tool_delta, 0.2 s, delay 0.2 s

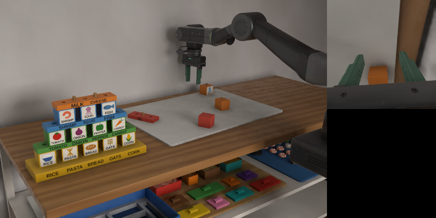R 144 453 1716, 0 100 0, -67 0 74, 58. Base. Camera 541, 0 33 94, 100 -1 0

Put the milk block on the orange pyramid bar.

R499500500 B498425500
